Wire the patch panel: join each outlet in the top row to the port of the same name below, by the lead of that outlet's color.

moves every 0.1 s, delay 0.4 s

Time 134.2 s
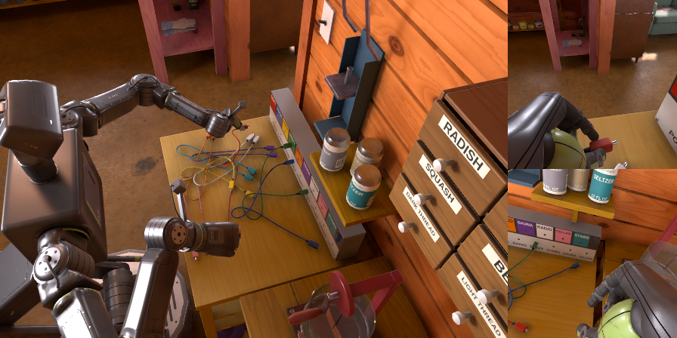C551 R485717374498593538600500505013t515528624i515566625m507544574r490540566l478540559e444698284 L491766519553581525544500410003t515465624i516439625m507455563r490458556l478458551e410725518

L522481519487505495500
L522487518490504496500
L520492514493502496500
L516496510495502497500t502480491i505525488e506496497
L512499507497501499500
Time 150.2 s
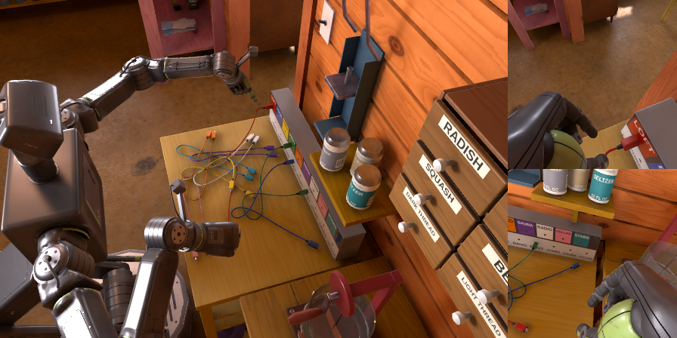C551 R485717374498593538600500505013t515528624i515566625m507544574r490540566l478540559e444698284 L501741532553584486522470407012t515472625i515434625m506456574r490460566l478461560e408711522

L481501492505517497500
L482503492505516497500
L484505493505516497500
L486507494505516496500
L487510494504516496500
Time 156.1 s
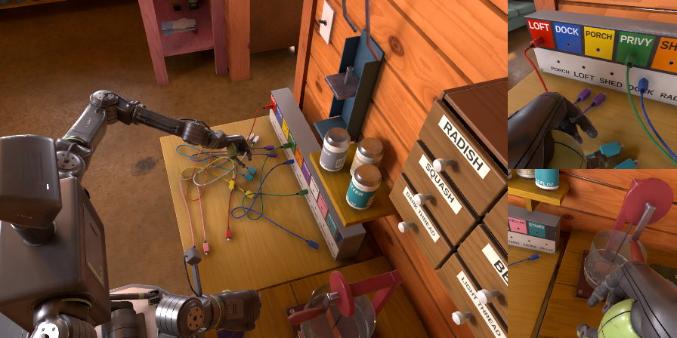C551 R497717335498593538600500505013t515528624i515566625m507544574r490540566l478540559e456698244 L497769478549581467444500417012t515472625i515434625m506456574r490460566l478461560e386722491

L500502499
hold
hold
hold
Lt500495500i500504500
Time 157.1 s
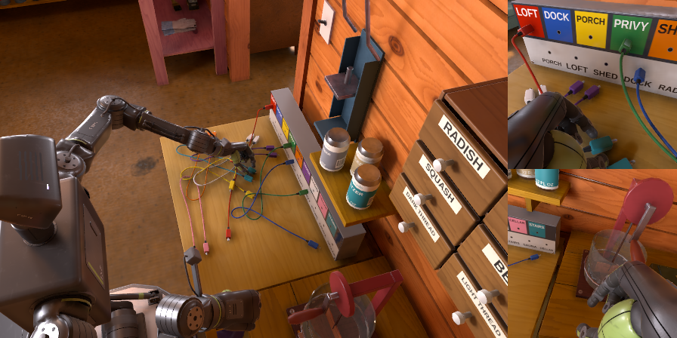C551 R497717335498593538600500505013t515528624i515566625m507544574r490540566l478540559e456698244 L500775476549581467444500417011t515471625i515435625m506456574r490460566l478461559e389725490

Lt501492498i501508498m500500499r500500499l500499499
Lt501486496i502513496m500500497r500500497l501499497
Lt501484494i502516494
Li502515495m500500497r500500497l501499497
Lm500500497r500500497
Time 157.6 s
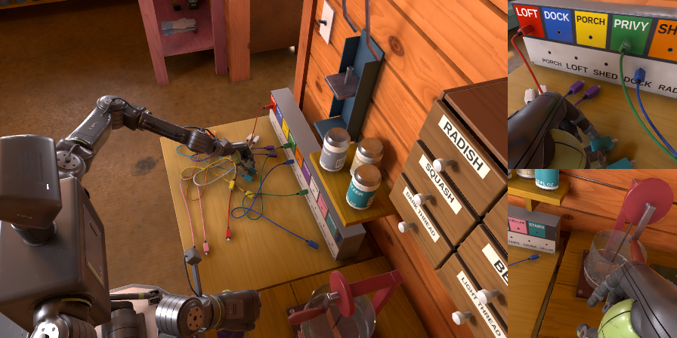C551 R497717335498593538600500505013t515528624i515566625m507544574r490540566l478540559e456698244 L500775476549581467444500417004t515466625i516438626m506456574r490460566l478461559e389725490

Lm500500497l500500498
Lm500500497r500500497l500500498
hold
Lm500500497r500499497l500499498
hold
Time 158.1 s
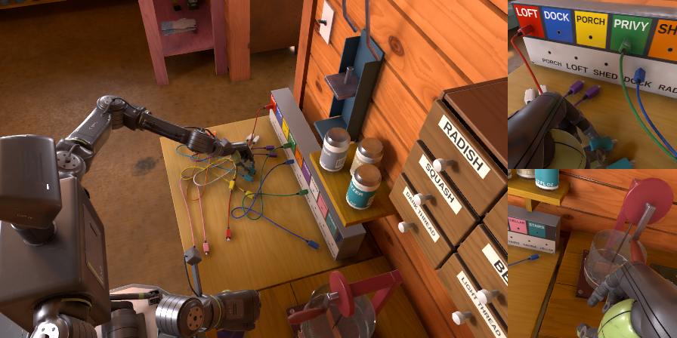C551 R497717335498593538600500505013t515528624i515566625m507544574r490540566l478540559e456698244 L500775476549581467444500417002t515464624i515440625m507456570r490460562l479460556e389725490

L499497499m500500497r500499498l500499498
L499494499
L499490500m500499497r500499498
L498486501
L496484502
L495484504
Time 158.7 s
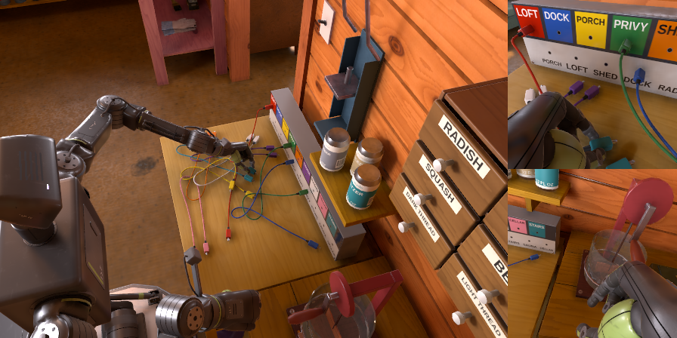C551 R497717335498593538600500505013t515528624i515566625m507544574r490540566l478540559e456698244 L500774476549581467444500417002t515464624i515439626m507456565r490459558l478459552e389725490

L495488503
hold
hold
hold
L495496497499499500500t503477491i504523491m500501501r499499500
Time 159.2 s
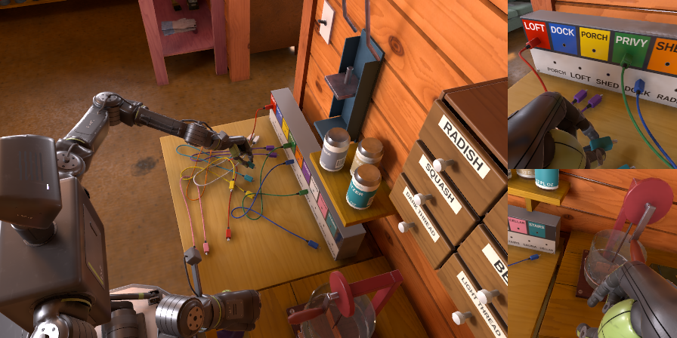C551 R497717334498593538600500505013t515528624i515566625m507544574r490540566l478540559e456698244 L498767477549581467444500417002t515464624i515439626m507455562r490458556l478458551e387722491

L489492492499497501500t504471487i506529487
L483489487499495501500
L479486483498495501500t504470486i506529486e490491502
L475483478497494501500m500499500e489490502
L472480474497492501500e491493501
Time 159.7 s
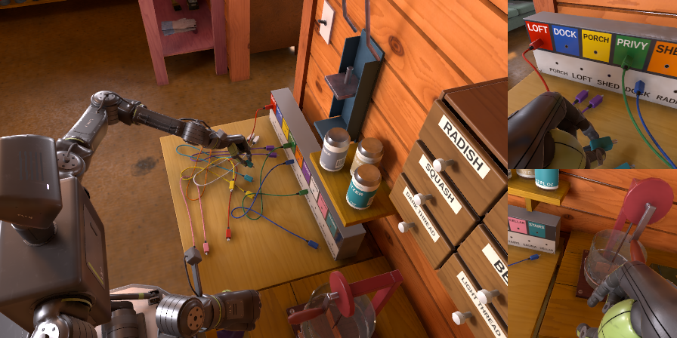C551 R497717335498593538600500505013t515528624i515566625m507544574r490540566l478540559e456698244 L496766476549581467445499417001t515464624i515440625m507455563r490458556l478458551e386721491

L472479471497492501500e494494501
L474480469497493502500
L477481466497494502500
L480482463496494502500
L485484461496495501500
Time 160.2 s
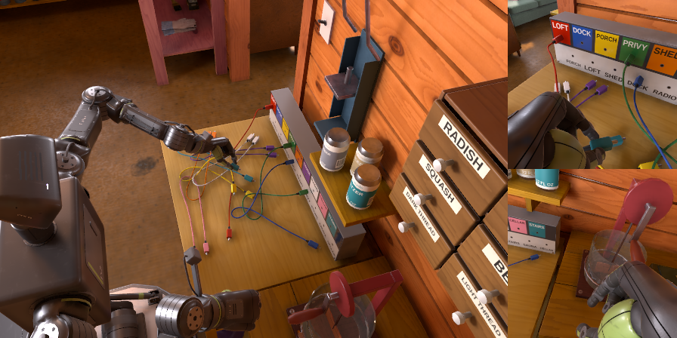C551 R497717335498593538600500505013t515528624i515566625m507544574r490540566l478540559e456698244 L484758465552580470456495410001t514463624i516440625m507455563r490457556l478458551e380718492

L491486459497496501500
L499489457497497502500e550507491
L509493459496497502500e557507483
L521499465496495502500e557509479
L531504472496492501500e554510474
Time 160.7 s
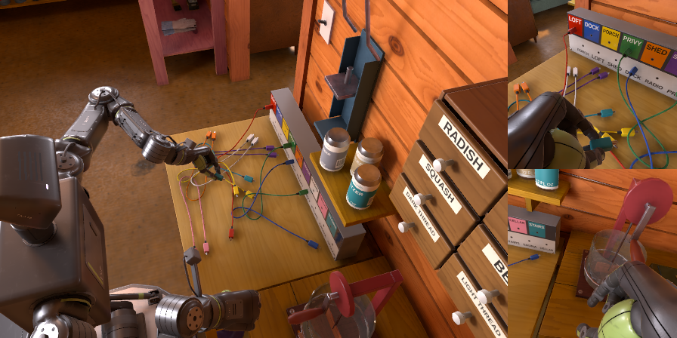C551 R497717334498593538600500505013t515528624i515566625m507544574r490540566l478540559e456698244 L473748446554579471467489406001t514463624i516440625m507455563r490457556l478458551e386717492

L537508479496490501500
L540509486496489501500
L541511492496488500500
L540512496497488500500
L540512498497488500500e524504477
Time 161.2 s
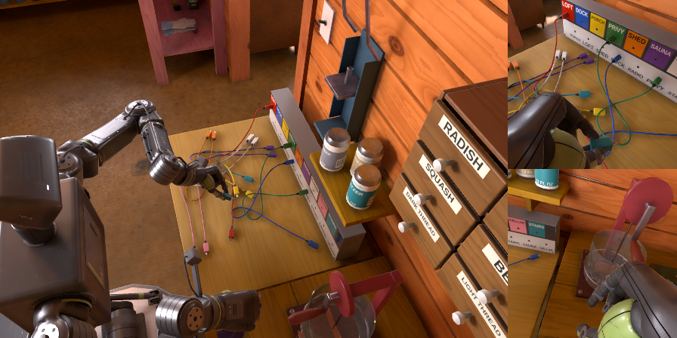C551 R497717334498593538600500505013t515528624i515566625m507544574r490540566l478540559e456698244 L481747428554579471475482405001t514463624i516440625m507455563r490457556l478458551e415722483

L541512500496488500500e522503477
L541512501497488499500e521503476
L541513502497488499500e521503474
L541513504497487499500e520502472
L540512505497488499500e519501471
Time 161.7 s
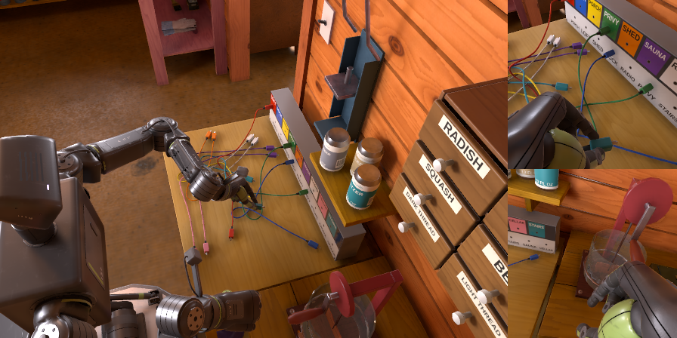C551 R497717334498593538600500505013t515528624i515566625m507544574r490540566l478540559e456698244 L506754424559578479500474403001t514463624i516440625m507455563r490457556l478458551e432727469

L535511504497489498500e517500472
L529509504498491498500
L523506504498493499500
L517504504499494499500
L512503503499496499500t506471487
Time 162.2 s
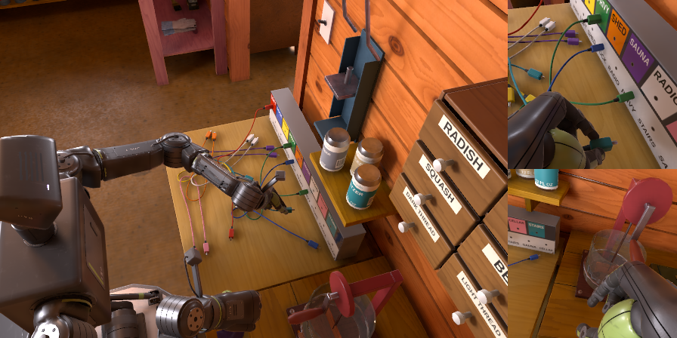C551 R497717334498593538600500505013t515528624i515566625m507544574r490540566l478540559e456698244 L529762425563577488521469407001t514463624i516440625m507455563r490457556l478458551e444728453

L508502502499498499500
L504500502
L501499501500499499500
hold
hold
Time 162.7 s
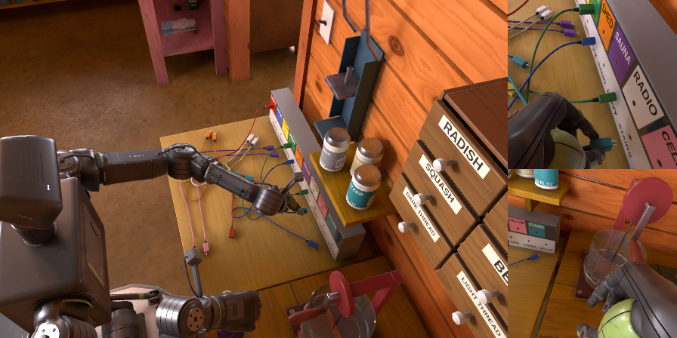C551 R497717334498593538600500505013t515528624i515566625m507544574r490540566l478540559e456698244 L540765427565576494531466411001t514463624i516440625m507455563r490457556l478458551e450727442

hold
hold
L498499501
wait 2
L499499501
hold
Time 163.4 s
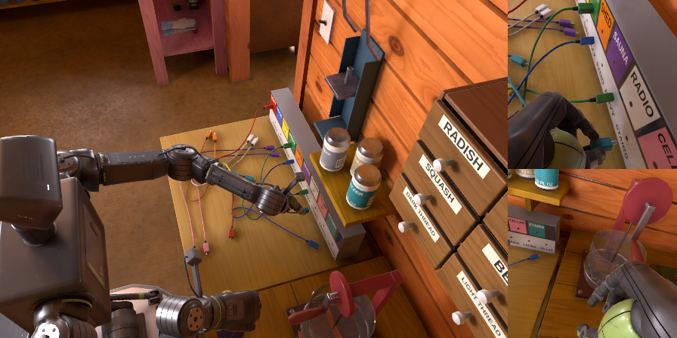C551 R497717334498593538600500505013t515528624i515566625m507544574r490540566l478540559e456698244 L541765427566575494532466412001t515463624i516440625m507455563r490457556l478458551e450727441

hold
L503499501500499500500
L506499502500498500500
L506498501500498499500
L504499502
L503499502
L503498502
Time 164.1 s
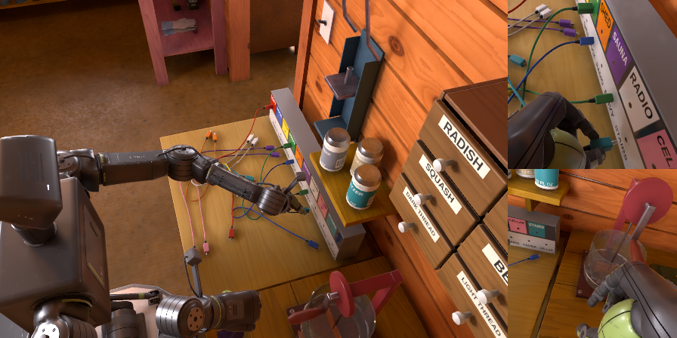C551 R497717334498593538600500505013t515528624i515566625m507544574r490540566l478540559e456698244 L542766427566575495533466412001t515463624i516440625m507455563r490457556l478458551e451727440

L503498501
L502499501
L502499502
L503499502
hold
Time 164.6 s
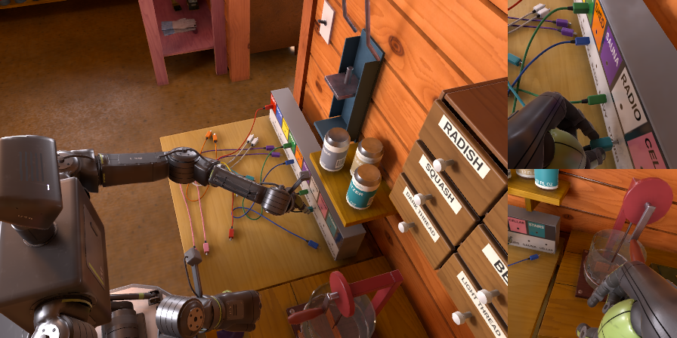C551 R497717334498593538600500505013t515528624i515566625m507544574r490540566l478540559e456698244 L544765428566575496534465412001t515463624i516440625m507455563r490457556l478458551e452726438

hold
hold
hold
L503499501500501499500t507469485i506530485
L505499502500502499500t507468484i506532484
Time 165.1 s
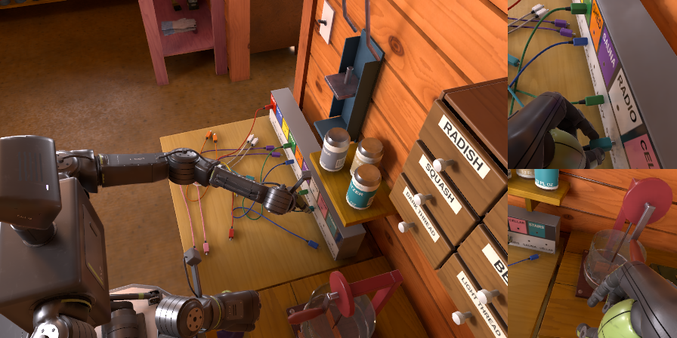C551 R497717334498593538600500505013t515528624i515566625m507544574r490540566l478540559e456698244 L545765428566575496534466412001t514463624i516440625m507455563r490457556l478458551e452726436

L506499502t508467484
L507499501500501499500
L508500500
L507500500
L506499500
hold
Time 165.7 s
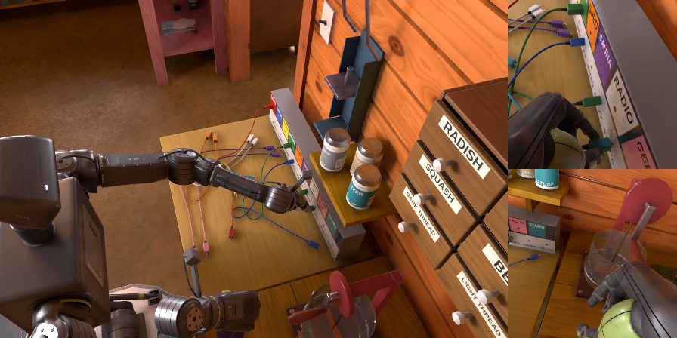C551 R496717334498593538600500506013t515528624i515566625m507544574r490540566l478540559e456698244 L546765429566575495532466412000t513462624i516439626m507455563r490457556l478458551e453725436

hold
L502499501t505484494i503518494
L498499501t501500500i500501500
Lt500502500i500498500
L499499501t499504500i499496500
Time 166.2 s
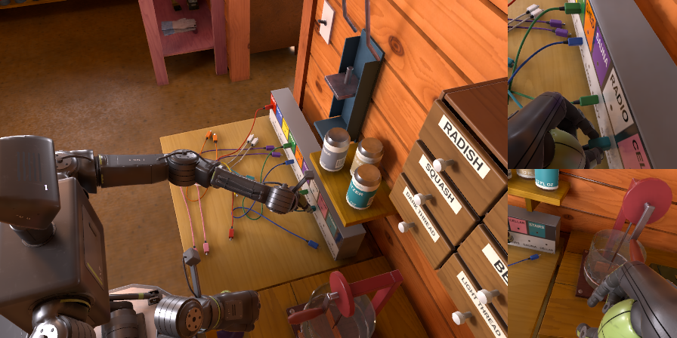C551 R496717334498593538600500505013t515528624i515566625m507544574r490540566l478540559e456698244 L547765429566575495532466412000t513462624i516439626m507455563r490457556l478458551e453725434

L498498500t500508500i499494499m500500502r500501502l500501501
L497497501t501508500m500502506r500502504l500501504
L497498501t502505500i500500499m500501504r500501503l500501503
Li500502500m500502505r501503504l501501505
Lm499502504r500501505l501501504
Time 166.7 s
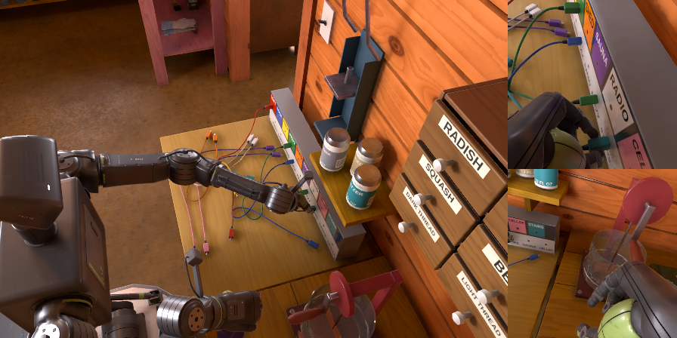C551 R497717334498593538600500505013t515528624i515566625m507544574r490540566l478540559e456698244 L547765429567574495532465412006t513466624i515435626m507455563r490457557l478459551e453725436

Ll501501504
L498498500m500500502r500499503l500500502
L496495500m500499502
L492492501
L487487501r500500501e497496513
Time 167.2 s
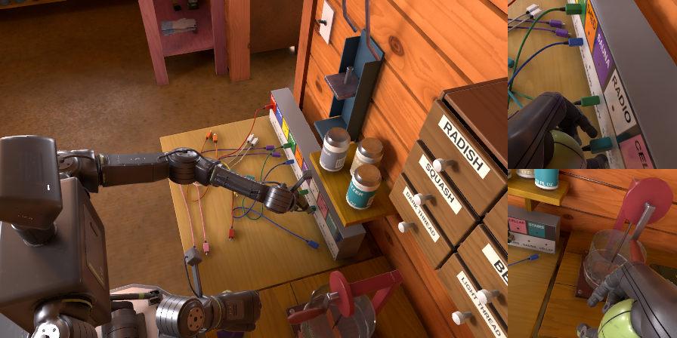C551 R497717334498593538600500505013t515528624i515566625m507544574r490540566l478540559e456698244 L546765429567574495532465412012t515472624i515434625m506458571r490461564l479461558e452726437

L483483501m500499501e495495517
L479478504501499500500m500499501e494493519
L477474510501498501500m500499501e493492520
L478471522503495502500
L479472534504491502500
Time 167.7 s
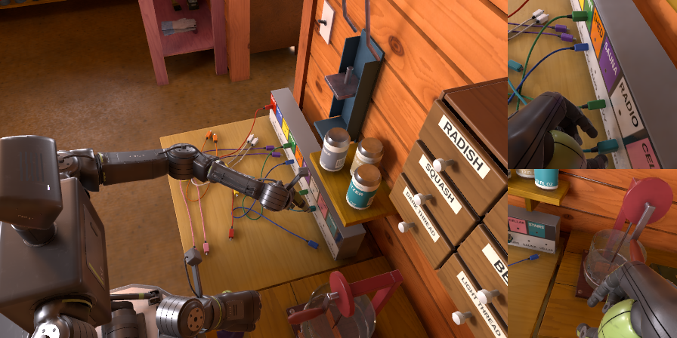C551 R497717334498593538600500505013t515528624i515566625m507544574r490540566l478540559e456698244 L543761429567574495531465412012t515472624i515434625m506457573r490460566l478461559e451725440

L479477541504489503500
L480483544505489503500
L479489546505490503500e489492520
L479492547505490503500e488493520
L479495547504489504500e487496518
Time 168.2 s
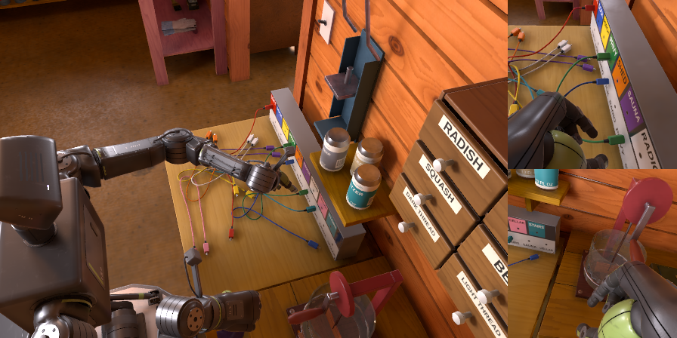C551 R497717334498593538600500505013t515528624i515566625m507544574r490540566l478540559e456698244 L531747440565576505541471414012t515472624i515434625m506457574r490460566l478461559e447720451

L479498547504489504500e487496517
L479499547504489504500
L479501547504490504500
L479504547504490504500
L479507547504489504500
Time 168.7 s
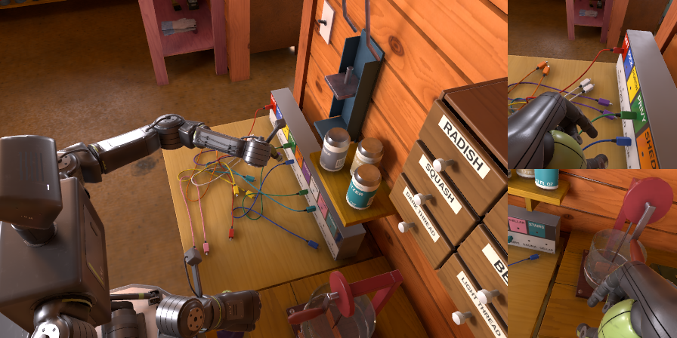C551 R497717334498593538600500505013t515528624i515566625m507544574r490540566l478540559e456698244 L519743466557579524559481422012t515472624i515434625m506456574r490460566l478461559e441717462

L479510546504489504500
L480512544504489504500e491500508
L483513538503491504500
L486511532502492504500
L489510523502494503500
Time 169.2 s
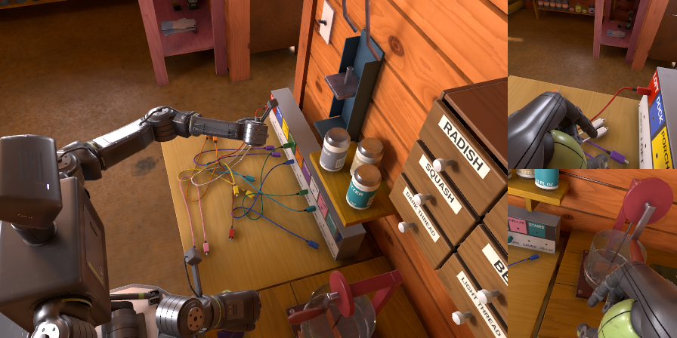C551 R497717334498593538600500505013t515528624i515566625m507544574r490540566l478540559e456698244 L508746492544580540575491434012t515472624i515434625m506456574r490460566l478461559e434717470

L493508516501496502500
L496504508
hold
hold
hold
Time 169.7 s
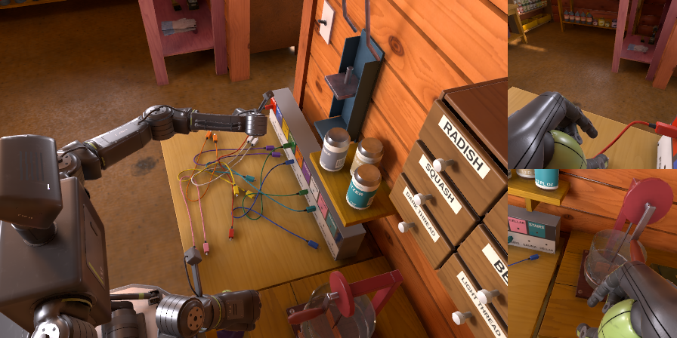C551 R497717334498593538600500505013t515528624i515566625m507544574r490540566l478540559e456698244 L500753510532581549584500446012t515472624i515434625m506456574r490460566l478461559e431718472

L499499500
B500496500
B501484500
B503471500
L501497494501500500500 B504465500
B503470500
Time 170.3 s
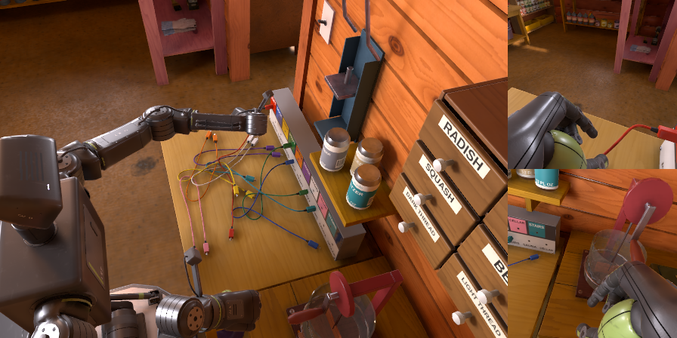C551 R497717334498593538600500505013t515528624i515566625m507544574r490540566l478540559e456698244 L499753512531581549585500447012t515472624i515434625m506456574r490460566l478461559e431719472

B501483500
hold
L495502508
hold
hold
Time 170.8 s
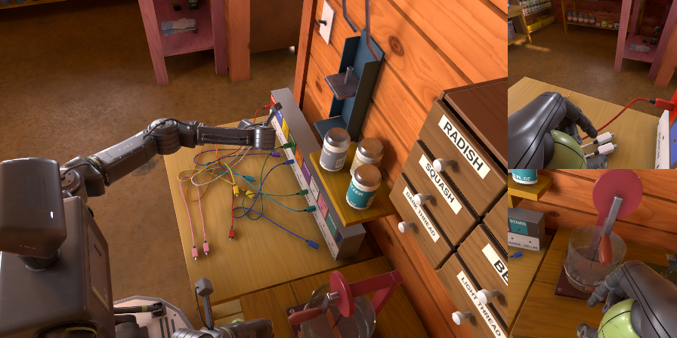C551 R503717319497592539600501505013t515528624i515566625m507544574r490540566l478540559e461698232 L506753496531581550585501447012t515472624i515434625m506456574r490460566l478461559e436719459

hold
hold
hold
hold
L499504501
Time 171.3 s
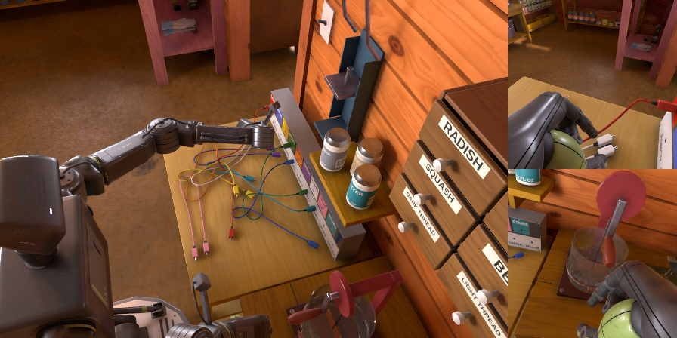C551 R502717322498593538600500506013t515528624i515566625m507544574r490540566l478540559e461698231 L504754499531581549585500447012t515472624i515434625m506456574r490460566l478461559e436719459

L499508500
L499513500
L499516500
L499515500
L499510501
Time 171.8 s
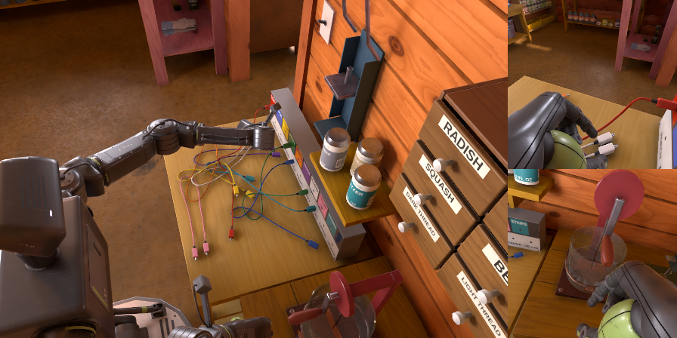C551 R502717321498593538600500505013t515528624i515566625m507544574r490540566l478540559e461698231 L505755498531581550585500447012t515472624i515434625m506456574r490460566l478461559e436719459

L499505501
L499501500
hold
hold
hold
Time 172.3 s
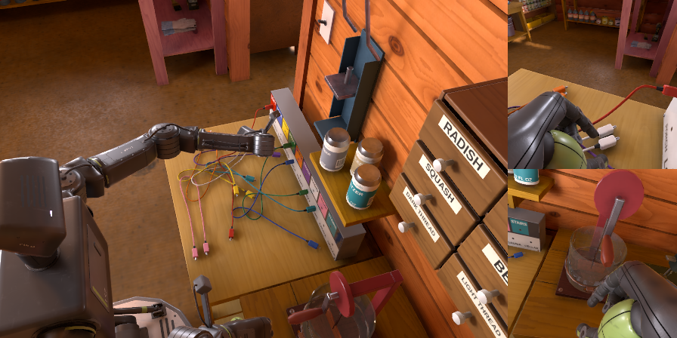C551 R502717321498593538600500505013t515528624i515566625m507544574r490540566l478540559e461698231 L505762498531581550585500447012t515472624i515434625m506456574r490460566l478461559e436723458

L499504501500499500500
L498509503500498500500
L497514505500497500500
L497516505500497500500
L495517504
L494515504
L495511503
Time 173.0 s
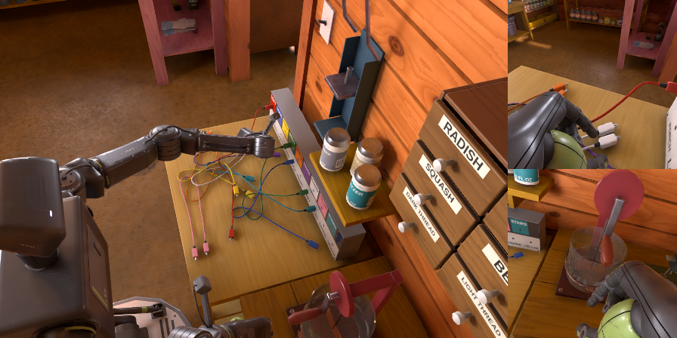C551 R502717321498593538600500505013t515528624i515566625m507544574r490540566l478540559e461698231 L504765499530581550586500449012t515472624i515434625m506456574r490460566l478461559e437724457

L496508502
L499504503
L501501504
L503500506
L502500509
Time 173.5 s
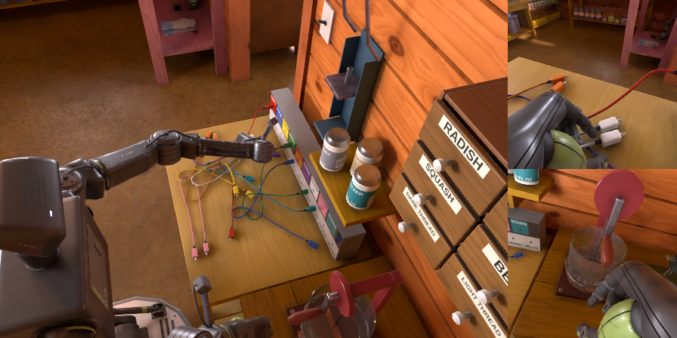C551 R502717321498593538600500505013t515528624i515566625m507544574r490540566l478540559e461698231 L502773501529581551587500450012t515472624i515434625m506456574r490460566l478461559e436728456

L501499508
L501499505
hold
hold
L499499501
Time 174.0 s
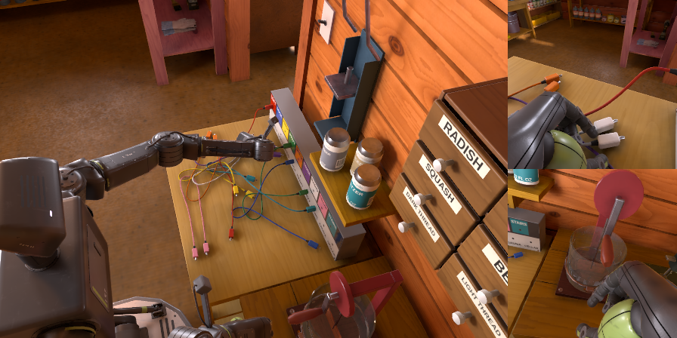C551 R502717321498593538600500505013t515528624i515566625m507544574r490540566l478540559e461698231 L503775505529581551587500450012t515472624i515434625m506456574r490460566l478461559e438728455

hold
hold
hold
Lt500496500i500505500
hold
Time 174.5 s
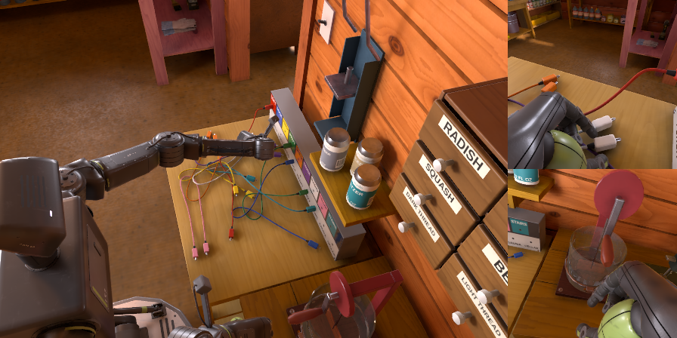C551 R502717321498593538600500505013t515528624i515566625m507544574r490540566l478540559e461698231 L504775506529581551587500450012t515472624i515434625m506456574r490460566l478461559e439728454

Li500505500
Lt500497501i500501500
Lt500497501i500499500
Lt500495500
Lt500493500
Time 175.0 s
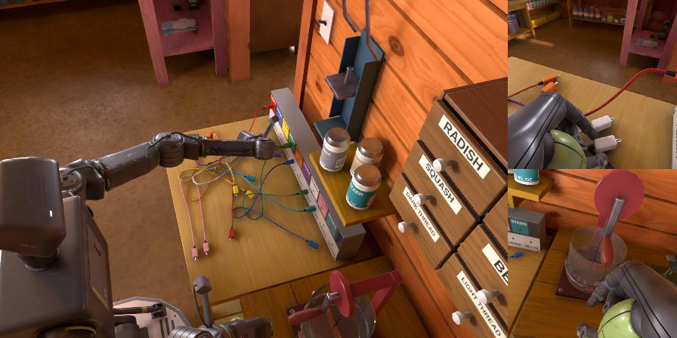C551 R502717321498593538600500505013t515528624i515566625m507544574r490540566l478540559e461698231 L504775506529581551587500450008t515470624i515438626m506456574r490460566l478461559e439728454

Lt500493500
hold
Lt500493497i501509498r500500499
Lt501487495i502515496m500500497r500500497l501500498
Lt501483493i503519494
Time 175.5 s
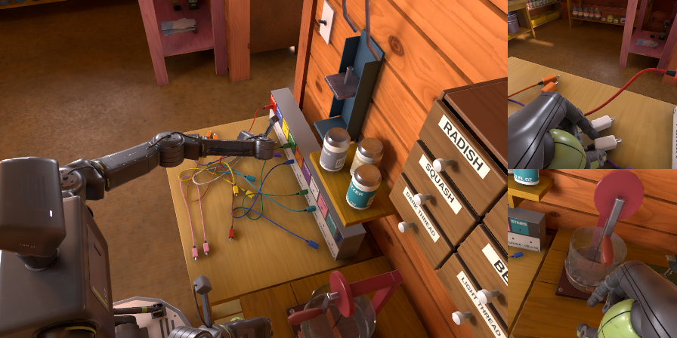C551 R502717321498593538600500505013t515528624i515566625m507544574r490540566l478540559e461698231 L504775506529581551587500450004t515465625i515437626m506456574r490460566l478461559e439728454

Lm500500497r500500497l501500497
Lm500500497r500500497
Lm500500497r500500497l500500498
Lt502484494m500500497r500500497l500500498
hold
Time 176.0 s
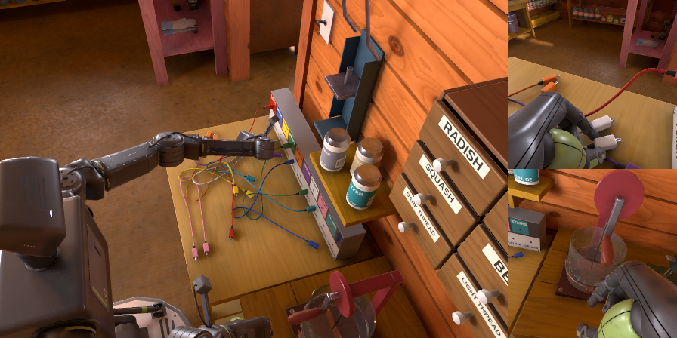C551 R502717321498593538600500505013t515528624i515566625m507544574r490540566l478540559e461698231 L504775506529581551587500450001t515463625i515438626m506456571r490460563l479461557e439728454

Lm500500497r500499497l500499498
hold
L499496499m500500497l500499498
L499491499m500500497r499499498l500499498
L498486498
L497484497
L496485495m500499499r500498499e496491507
